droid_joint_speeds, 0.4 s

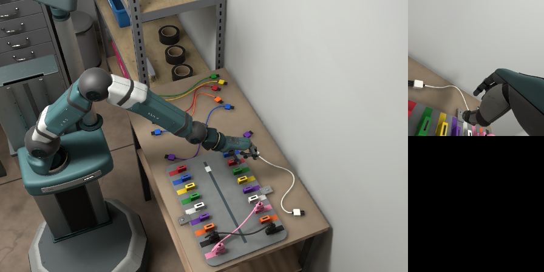R joints -67 35 98 -10 -5, 316 640 136, 18 30 -93, 30 89 35, 25, tips 15 19 124, 15 74 125, 7 44 74. Torso joints 563. Base. Camera 1180 126 1434, -60 24 -76, 38 93 0

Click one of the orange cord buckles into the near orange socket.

[-0.05, 0.06, 0.09, -0.22, 0.74, 0.75, 0.000, 0.000, 0.000, 0.000, 0.000, 0.000, 0.000, 0.000, 0.000, 0.000, 0.000, 0.000, 0.000]
